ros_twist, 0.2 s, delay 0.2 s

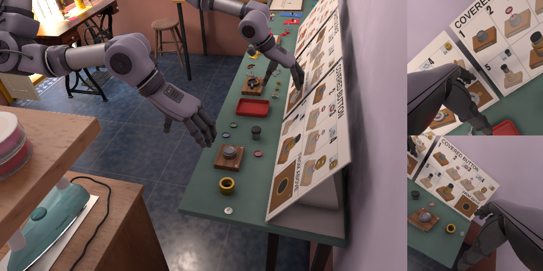R 440 -421 241, 0 1 -100, 100 0 0, 96, tips 15 -12 123, 26 105 124, 5 106 125, -16 106 122, -40 102 103. L 621 -6 139, 0 0 -100, -100 0 0, 96, tips 15 12 123, 26 -105 124, 5 -106 125, -16 -106 122, -40 -102 103. Base. Camera 679 -925 696, -28 71 -65, 95 29 -10

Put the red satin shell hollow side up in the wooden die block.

right_twist: {linear: {x: 0.044, y: 0.074, z: -0.063}, angular: {x: 0.00, y: 0.00, z: 0.00}}
right_gripper: {position: 0.096}
right_thumb: {thumb_x: 0.000, thumb_y: 0.000, thumb_z: 0.000}
right_index: {index_x: 0.000, index_y: 0.000, index_z: 0.000}
right_middle: {middle_x: 0.000, middle_y: 0.000, middle_z: 0.000}
right_ring: {ring_x: 0.000, ring_y: 0.000, ring_z: 0.000}
right_little: {little_x: 0.000, little_y: 0.000, little_z: 0.000}
left_twist: {linear: {x: -0.044, y: 0.178, z: 0.031}, angular: {x: 0.00, y: -0.01, z: 0.51}}
left_gripper: {position: 0.096}
left_thumb: {thumb_x: 0.000, thumb_y: 0.000, thumb_z: 0.000}
left_index: {index_x: 0.000, index_y: 0.000, index_z: 0.000}
left_middle: {middle_x: 0.000, middle_y: 0.000, middle_z: 0.000}
left_ring: {ring_x: 0.000, ring_y: 0.000, ring_z: 0.000}
left_little: {little_x: 0.000, little_y: 0.000, little_z: 0.000}
cmd_vel: {linear: {x: 0.000, y: 0.000}, angular: {z: 0.00}}
